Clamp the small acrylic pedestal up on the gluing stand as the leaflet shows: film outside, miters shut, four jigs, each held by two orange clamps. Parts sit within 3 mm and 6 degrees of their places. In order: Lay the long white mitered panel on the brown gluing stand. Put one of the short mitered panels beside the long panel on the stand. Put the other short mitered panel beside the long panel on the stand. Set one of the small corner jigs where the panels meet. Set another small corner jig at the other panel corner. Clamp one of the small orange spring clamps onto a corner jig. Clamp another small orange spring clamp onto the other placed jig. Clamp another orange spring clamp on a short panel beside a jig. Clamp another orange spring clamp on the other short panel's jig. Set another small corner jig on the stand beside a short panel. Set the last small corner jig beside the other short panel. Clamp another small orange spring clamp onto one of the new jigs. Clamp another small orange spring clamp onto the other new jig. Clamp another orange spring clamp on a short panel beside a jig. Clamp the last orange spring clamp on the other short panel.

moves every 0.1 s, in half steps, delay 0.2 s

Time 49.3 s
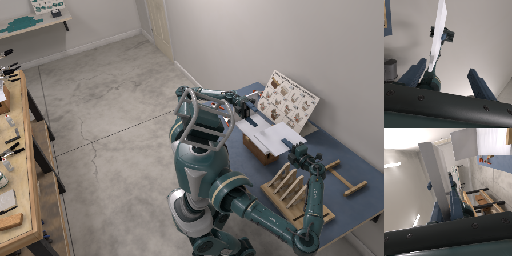C541 R576751501455502589501600499010e572763383 L552741532544500410500400500084e461752614

hold
hold
hold
L507510486499500498466
L518520471e532522504
L528532453499502498500e558530499
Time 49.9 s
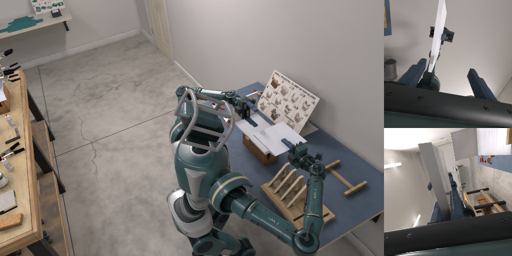C541 R575751501455502589501600498010e572764383 L552741531544500410500400500079e462752614

L534538442499502498460e569538498
Re500496500 L536534437499502498463e575538492
L532522438e572530486
L529514442e567522484
L527506442e561512485
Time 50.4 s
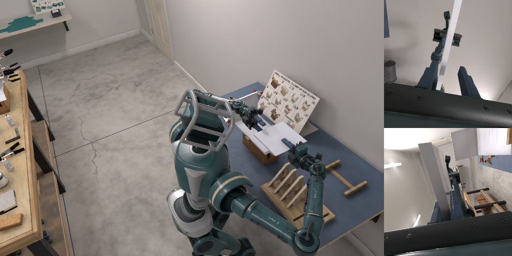C541 R575751501455502589501600499010e572763383 L561749516542498409499400501034e479761613

L523502453e550508485
L516500467e538504486
L508502483e517502495
L501502493e507500497
hold
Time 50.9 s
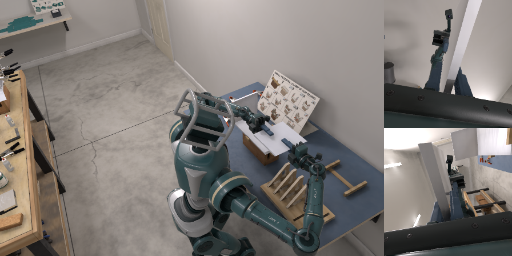C541 R575751501455502589500600498010e572763383 L566750506543498410499400501024e491763609

L498498501500500500476
hold
hold
L500500500
hold
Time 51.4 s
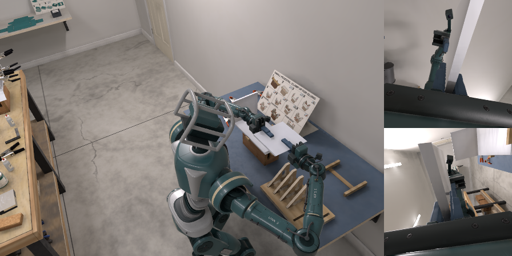C541 R576751501455501589501600499010e572763383 L566750506543499410499400501009e491763609

hold
R500500500500500500531
hold
hold
hold
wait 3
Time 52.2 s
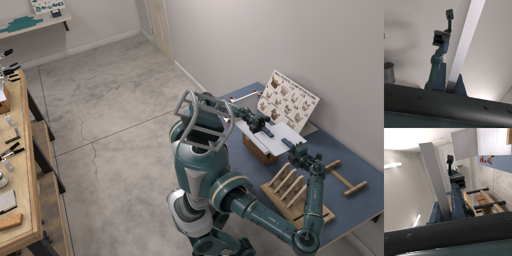C541 R576751501455501589501600499022e572763383 L566750506543499410499400501009e491763609

hold
hold
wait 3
R506498484 L496498506
R516500467 L493498514
R529504442499500498500 L491500524502500499500
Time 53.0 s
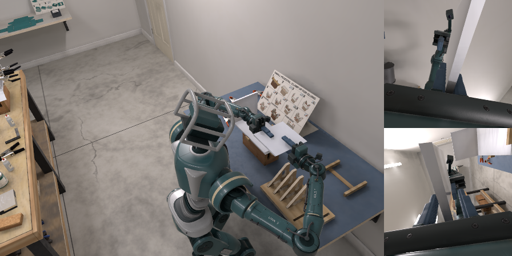C541 R576751500455501589501600499041e572763382 L566750506543499410499400501009e491763609

R541510423494498496500 L490502533507500501500
R552528414480498489500 L496504541519500509500
R559550415466498482500 L505504548533500516500
R565572418454496474500 L515506555549500522500
R570588420443494470500 L522512560559500527500
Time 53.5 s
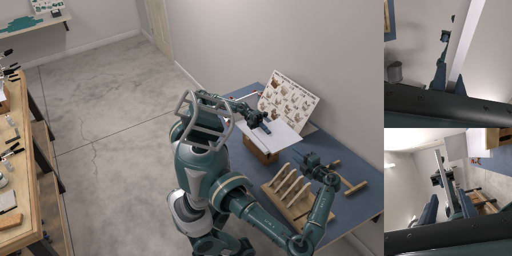C541 R588757481455516588508599486041e565761375 L564752515542514410506401487009e484755612

R574594420438496468500 L524520561565498529500e517398473
R574592420439496465500 L521530558564498531500e528408464
R575590415439496465500 L518540557564498531500e536422458
R576592415437496466500 L517548558566500530500e547432452
R578590414437496466500 L517550558566500530500e552440445
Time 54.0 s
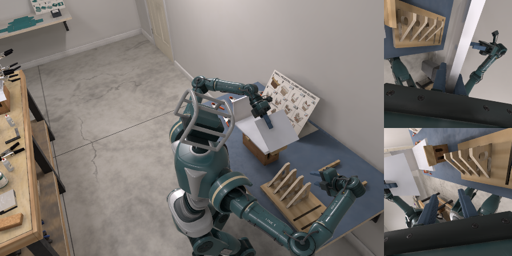C541 R607780460465568564536573442041e569760379 L570758531530570436531429437009e489730604

R578586414437494466500 L516548556566500530500e556446439
R575580415440496467500 L513544555563500529500e557456436
R571572421445496469500 L511540552558500527500e555466437
R554554439457496475500 L509530540544500520500
R537536460471498482500 L507520525530502513500
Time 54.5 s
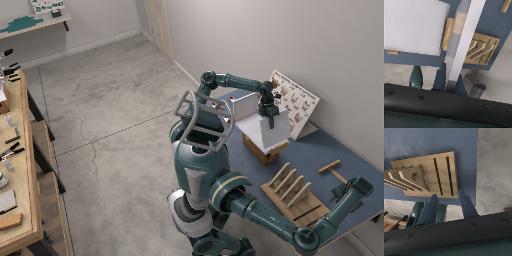C541 R627801438488598519553522418041e573760384 L573770546506599486545485412009e503717589

R519518479484500489500 L504510514516502506500
hold
hold
hold
L502506490
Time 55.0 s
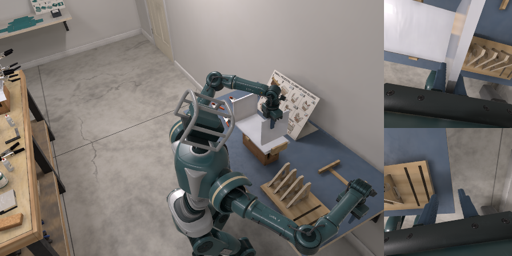C541 R632806433497600505555506416041e574760384 L574773550500600500545500411009e508716584

L505512482
L510522474500502500500
L515528469
L514526472
L511522480
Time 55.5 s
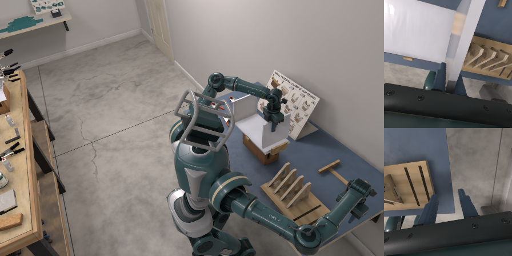C541 R632806433497600505555506416041e574760384 L576778545499600500544500410009e511718582

L506518489
L502514495
L500510496
L501508497
L501506497
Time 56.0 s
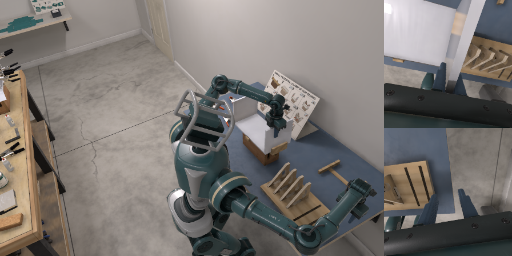C541 R632806433497600505555506416041e574760384 L578783542500600500544500410009e514719581

L500504500
hold
L500506500500500500525
hold
hold
L500500500
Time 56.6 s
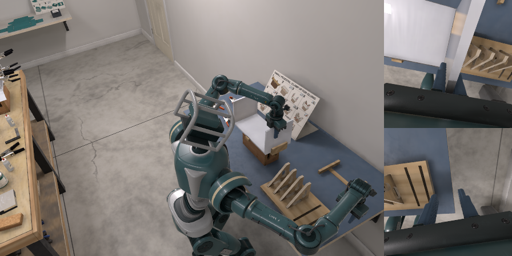C541 R632806433497600506555506416041e574760384 L578783542499600500544500410014e515720580

hold
hold
hold
hold
R502506499497498499500 L500486500e496488495
R502512499494498496500 L500468500
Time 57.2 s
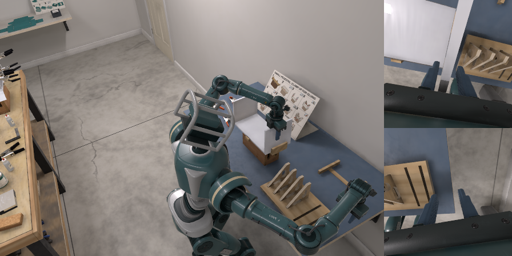C541 R632806433497600505555506417041e574760384 L578783542500600500544500410034e515720580

R501514497491498495500 L500444500
R499514498492500497500 L498426501
L491416508502498499500
R500504500499500498500 L479418518
L453432538500498500500e449472522
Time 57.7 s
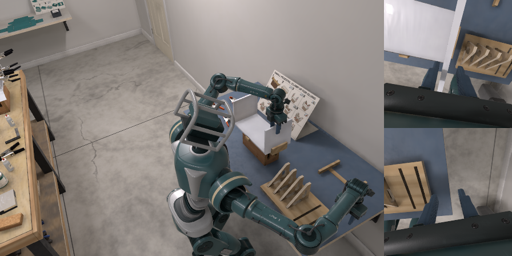C541 R632809433499600500555500417041e574761385 L577769543500600500544500410034e512714579

L430448559498496501500e425476543
L413460575498494501500e410486559
L402466582501494502500e401498564
L397470584501496502500e395508561
L399470583501496502500e395516554
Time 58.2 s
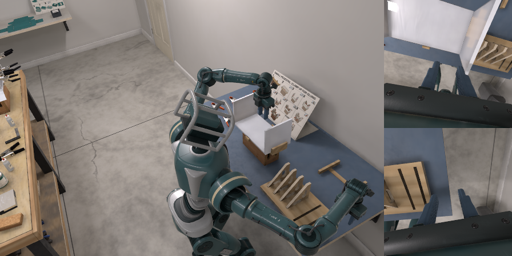C541 R633809433500600500556500417041e574761385 L559755558500600500548500412034e492710590

L399468583501494502500e396524547
R500498500 L398468586501494502500e400530541
L398470586501496502500e404536535
L399470583499496503500e410540528
L405470578499494503500e421538519
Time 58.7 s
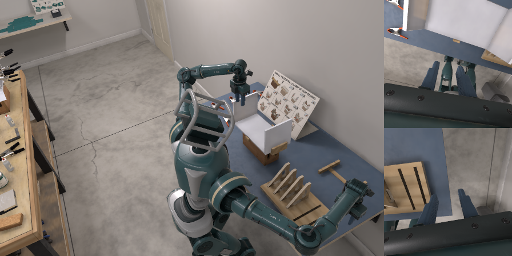C541 R633809433500600500556500417041e574761385 L529746582500600500551500414034e465716602

L414474572e423520503
L431478558501496502500e431498486
L452484540e448488481
L475492522e470490487
L491496510
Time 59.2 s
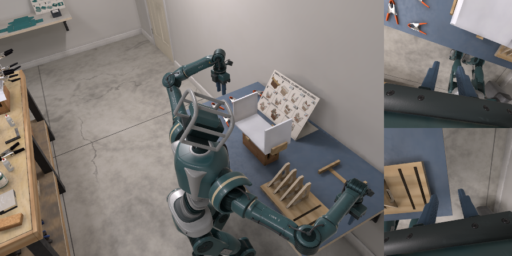C541 R632809433500600500556500417041e574761385 L512740596500600499554499416034e446720602

L499500503
hold
hold
B500502500
B501505499
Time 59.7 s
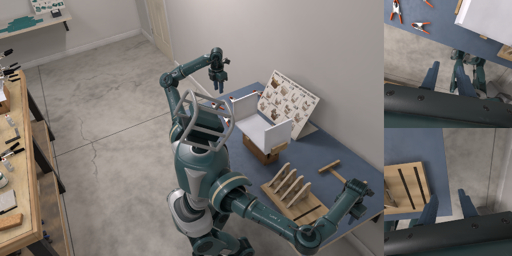C541 R633809433500600500556500417041e574761385 L511740597499600500554500416034e445720601

B501509497
B502514496
B503519495
B503522495
B504526493
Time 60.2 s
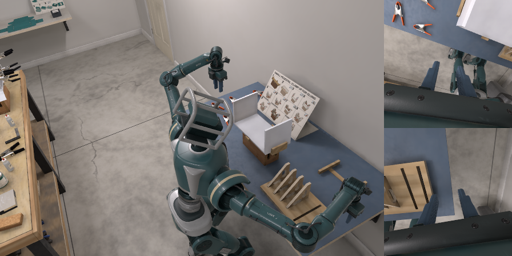C541 R630809436500600500555500416041e571761389 L510740602499600500553500415034e444720607

B504529492
B505532492
B505534492
B505536491
B505537490
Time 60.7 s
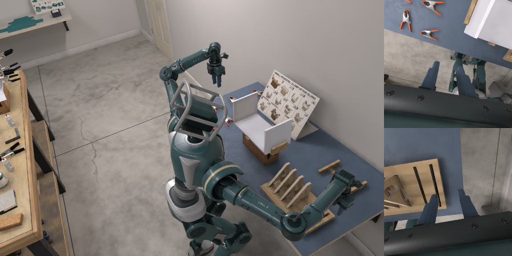C541 R624809447500600500552500415041e564761401 L509740616499600500551500414034e443720623

B506538490
B506540489
B506539490
B505539490
B505538490
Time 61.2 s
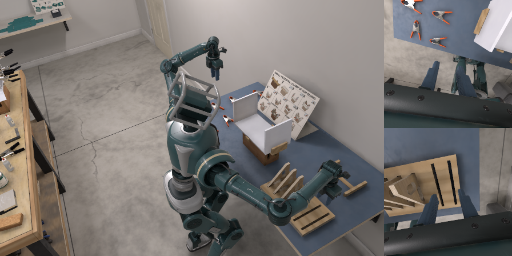C541 R616809463500600500549500413041e555761418 L507740636499600500547500412034e442720644

B505536490
B505533491
B505531492
B504529493
B504525494
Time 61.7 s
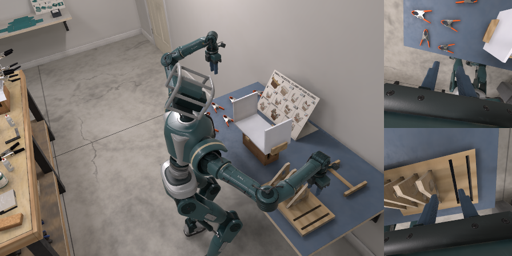C541 R610809475500600500546500411041e547761433 L507740652499600500545500410034e442720663

B503522494
B503518495
B502513496
B501509498
hold
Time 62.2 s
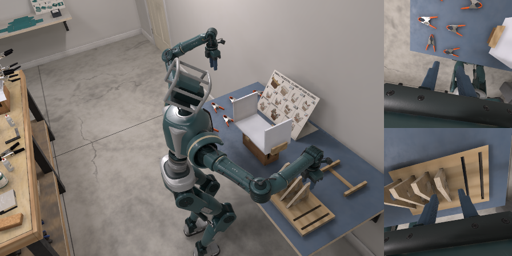C541 R606809482500600500544500410041e542761442 L507740661499600500543500410034e442720674

hold
hold
hold
hold
R501500502500500500494
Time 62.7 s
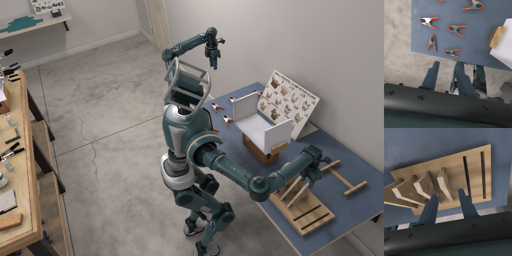C541 R606809483500600500544500410041e542761443 L507740661499600500543500410034e442720675

R502508504
R504518509500498500500
R506534513
R506548515499498498492
R504556509497498499500
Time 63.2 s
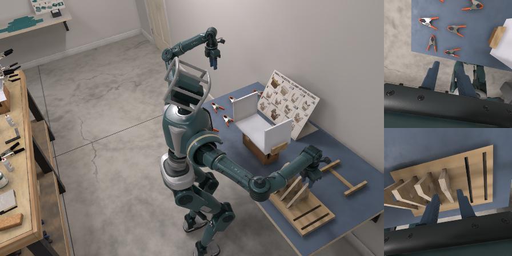C541 R607812485500600500545500411035e543762444 L507740662499600500543500410034e442720675

R502554504
R501544502
R500530500
R500514500
hold
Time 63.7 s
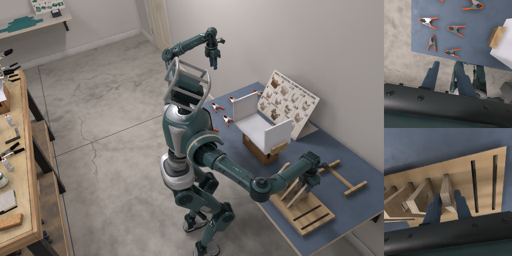C541 R607825486500600499546499411027e544765445 L507740662499600500543500410034e442720675

hold
R500500500500500500474
hold
hold
hold
hold
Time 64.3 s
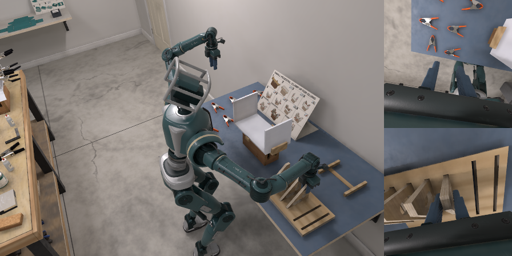C541 R607825486501600499546499411013e544765445 L507740662499600500543500410034e442720675

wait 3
R500488500
R500474500
R503452503
R509436507
R526422515
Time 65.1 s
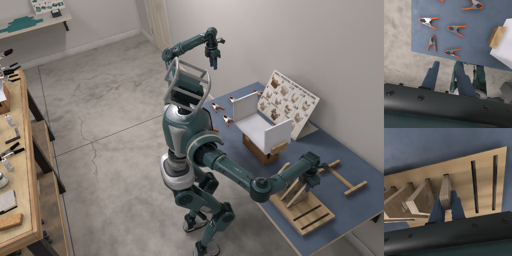C541 R608820486501600499546499411013e544764445 L507740662499600500543500410034e442720675

R543416525501498502500
R555418537501490502500
R554428549500478500500
R541442559499460498500
R524452566499444498500
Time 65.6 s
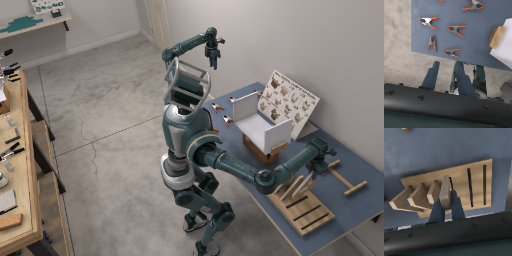C541 R618800494500600500553500415013e554759457 L507740662499600500543500410034e442720675

R513460571502432499500
R508464575502428499500
R507466576500426500500
R506466574500426500500
R506466574502424499500
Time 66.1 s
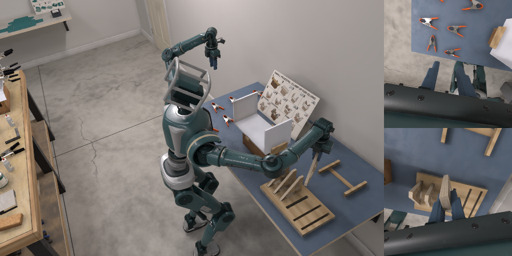C541 R622790510500600500588500453013e561754471 L507740661499600500543500410034e442720675

R504466575502426499500
R504466575499426498500
R503468577499430498500
R493474584500442500500
R480482594500458500500
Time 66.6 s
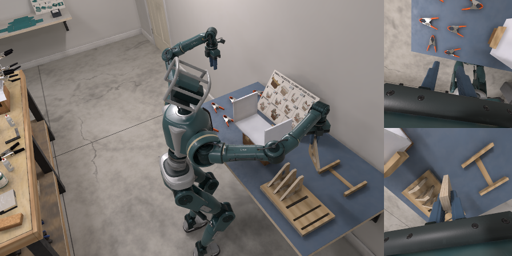C541 R623781530500600500598500519013e566748488 L507740662499600500543500410034e442720675

R463488605500476500500
R451494613500490500500
R445498615
R443500616
R444500618
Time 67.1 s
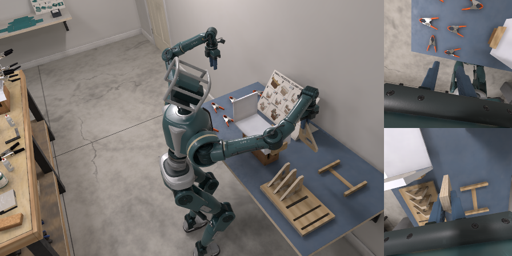C541 R614777556500600500590500545013e566746505 L507740662499600500543500410034e442720675

R442500619
R443500614
R441500611
R440502598
R437504586
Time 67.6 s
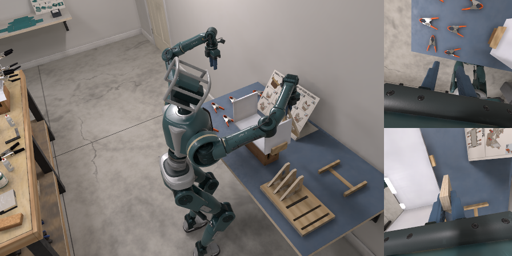C541 R599777587500600500590500544013e561744527 L507740662499600500543500410034e442720675

R433506572
R432506564
R434508559
R441508554501498502500
R455506541
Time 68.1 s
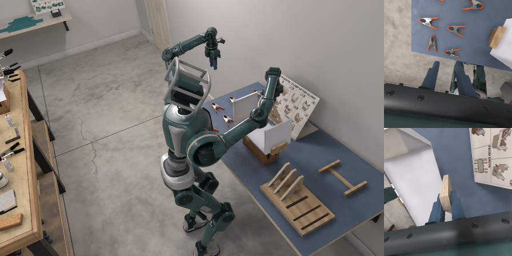C541 R580779608501600500590500544013e555744540 L507740662499600500543500410034e442720675

R470504526
R484502513
hold
hold
hold
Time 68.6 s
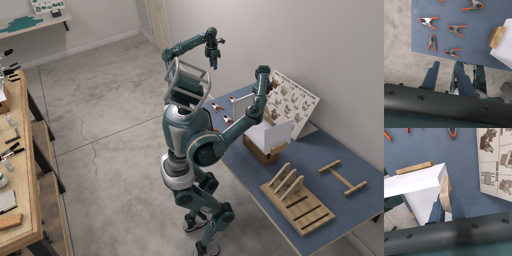C541 R572780615500600500589500545013e552745545 L507740662499600500543500410034e442720675

R496500502
R493504503
R488508507499500498500
R485512511
R485512511497498499500
R489512509
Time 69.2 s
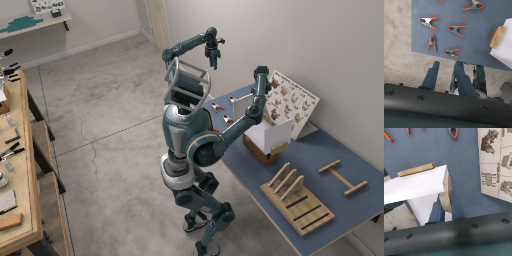C541 R570782616501600500589500545013e551745545 L507740662499600500543500410034e442720675

R494508507
R496508506
hold
R498504501
hold
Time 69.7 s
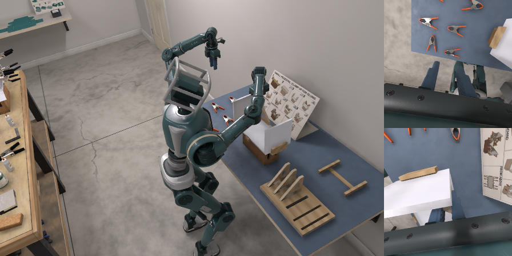C541 R568784618501600499589500546013e550746547 L507740661499600500543500410034e442720675

R499500503502500499517
R499500503
hold
hold
hold
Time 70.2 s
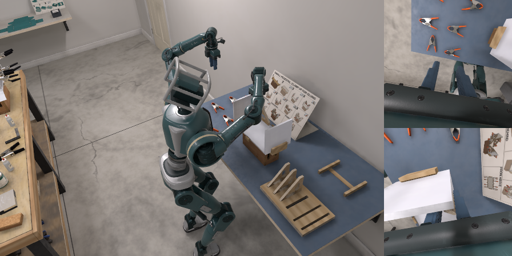C541 R568784618501600499589499546030e551746547 L507740662499600500543500410034e442720675

hold
R502486495
R506472489
R516454478500502500500
R530446468500508500510
R554454453500516500500e511468471
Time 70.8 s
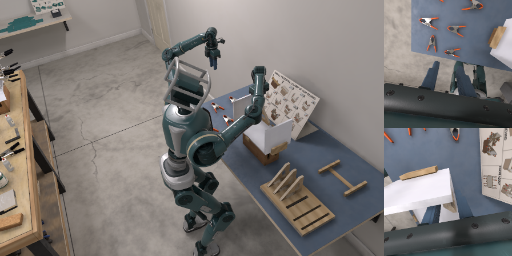C541 R570779616501600499589499545030e551744545 L507740662499600500543500410034e442720675

R576472439500524500500
R595490426501532502500
R600500420500538500500
R594504409500538500500
R583504399500538500500
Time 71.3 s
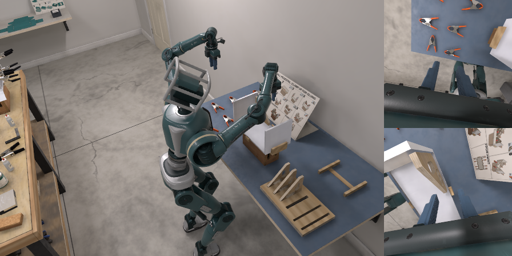C541 R590772599501600500597499523040e556739536 L507740662499600500543500410034e442720675

R573502386498538501500
R564502381498540501500
R559500379500540500500
R557502380500538500500
R552504379500538500500
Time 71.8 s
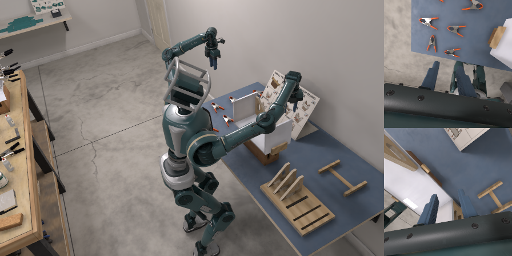C541 R608773574500600499600500491040e564741515 L507740662499600500543500410034e442720675

R541512384500538500500
R521524388498538501500
R499540396498538501500
R479552402500538500500
R466562406500538500500
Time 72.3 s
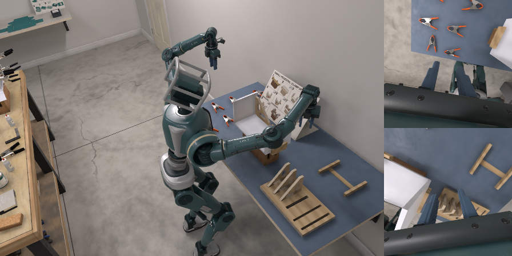C541 R618776543500600499591500458040e565745491 L507740662499600500543500410034e442720675

R460564408501540502500
R460566408501540502500
R462564407501538502500
R462564407500538500500
R462560412500536500500
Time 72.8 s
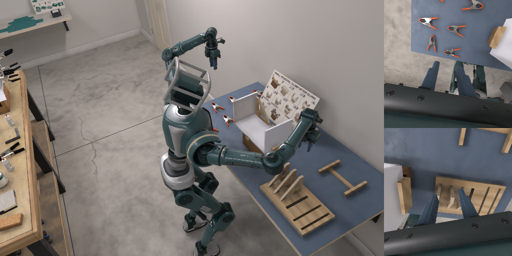C541 R608795516500600500567500426040e557755462 L507740662499600500543500410034e442720675

R465556419499534503500
R473544438499526503500
R482530458500518500500
R491514480500508500500
R497504493
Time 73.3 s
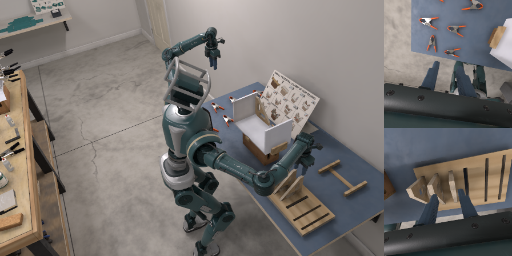C541 R601807498500600500547500412040e545760446 L507740661499600500543500410034e442720675

hold
hold
R503510501500500500494
R505522502500498500500
R505538502
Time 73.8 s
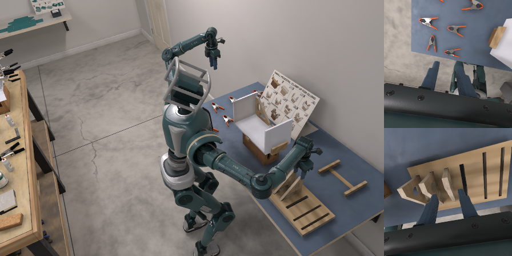C541 R601810497500600500545500411034e545760445 L507740662499600500543500410034e442720675

R505550502497498499492
R503556503
R501554502
R500544500
R500530500
